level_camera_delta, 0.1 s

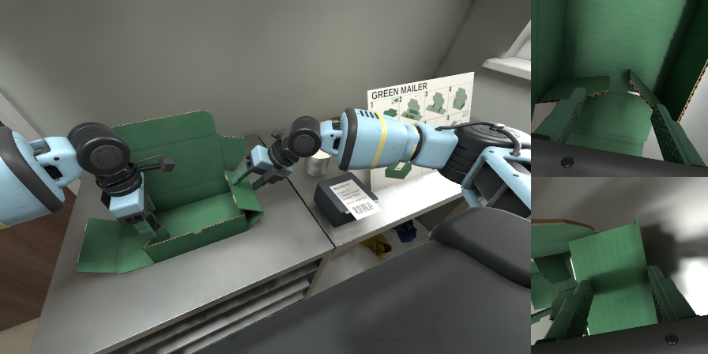R -53 408 385, -66 75 4, 72 62 31, 60. L -274 414 270, 0 100 -1, 39 -1 -92, 71. Base. Head -22 45. Camera 1393, 0 71 71, 100 0 0

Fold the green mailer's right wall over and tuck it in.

R479509490509503487499 L500511500500500500501 B500500500
